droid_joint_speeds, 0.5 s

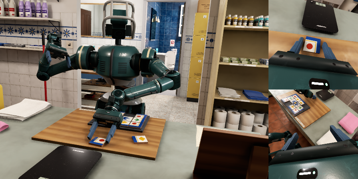R joints 10 64 44 144 -71 92 -11, 302 -255 251, 57 54 -62, 80 -52 29, 110. L joints 81 32 -96 82 -151 47 74, 690 144 31, 83 -8 -56, -10 -100 0, 66. Torso joints 342. Base. Camera 1425 441 413, -95 -22 -23, -23 97 5

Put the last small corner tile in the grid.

[0.00, 0.00, 0.00, 0.00, 0.00, 0.00, 0.00, 0.00, 0.00, 0.00, 0.00, 0.00, 0.00, 0.00, 0.00, 0.57, 0.000, 0.000, 0.000, 0.000]
